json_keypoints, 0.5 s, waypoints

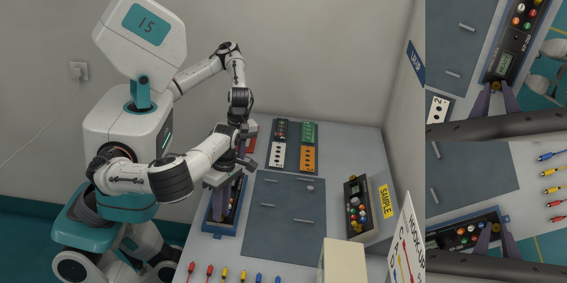R 344 -137 55, 1 0 -100, -46 -89 0, 24. L 351 119 57, 0 0 -100, -88 -48 0, 28. Base. Camera 461 -1283 955, -11 86 -50, 99 16 5
{"right": {"points": [343.7, -136.7, 174.6, 354.4, -117.5, 54.6, 334.2, -156.6, 54.6]}, "left": {"points": [351.7, 118.7, 177.4, 330.2, 107.4, 57.4, 372.3, 130.4, 57.3]}, "base": [0.0, 0.0, 0.000]}

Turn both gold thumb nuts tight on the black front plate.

{"right": {"points": [344.2, -137.1, 174.8, 352.9, -120.6, 54.9, 336.0, -153.5, 54.8]}, "left": {"points": [351.7, 118.6, 173.9, 335.2, 109.9, 53.9, 367.5, 127.6, 53.9]}}
